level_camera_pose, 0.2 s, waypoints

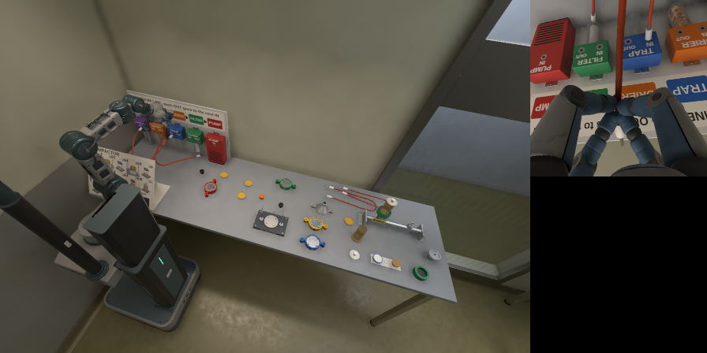R -499 814 1135, 25 73 63, -38 -53 76, 7, tips 0 -16 154, 11 0 152, 0 10 152, -12 0 153. Base. Camera 1183, 5 75 67, 100 -6 0
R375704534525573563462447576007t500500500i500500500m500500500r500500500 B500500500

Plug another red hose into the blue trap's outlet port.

R374719530519587545464463586000t500517491i477500484m500478484r524500483
